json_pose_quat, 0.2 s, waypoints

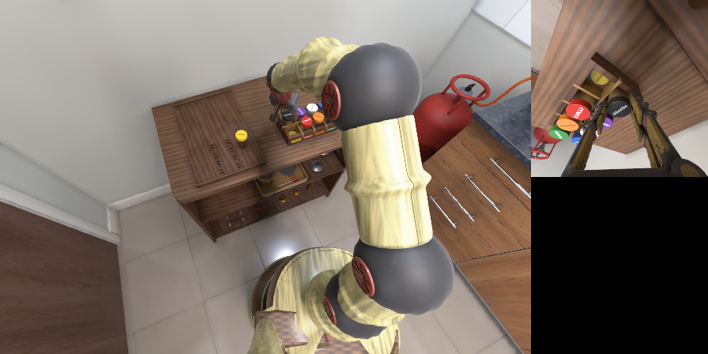R 694 88 840, 35 -18 -92, 44 90 0, 44. Camera 41 191 1535, 47 -1 -88, -2 -100 0
{"arm": {"position": [0.694, 0.088, 0.840], "rotation": [0.194, 0.222, 0.954, -0.047], "gripper": 0.044}}

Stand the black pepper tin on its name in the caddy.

{"arm": {"position": [0.694, 0.087, 0.838], "rotation": [0.193, 0.222, 0.954, -0.048], "gripper": 0.056}}
